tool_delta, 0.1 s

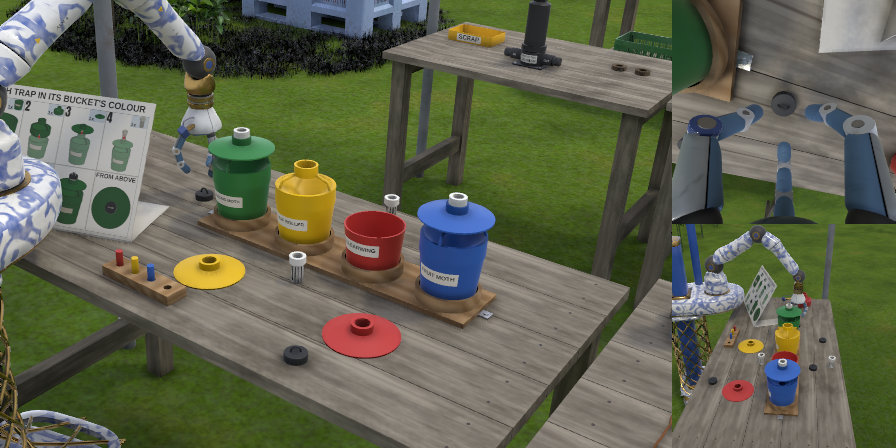R -280 794 1886, 1 100 -1, -67 1 74, 55, tips 0 -36 146, 31 18 146, -30 18 146. Base. Camera 875, 2 44 90, 100 -4 0

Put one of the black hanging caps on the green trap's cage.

R499502521500499500501t500500500i500500500m500500500
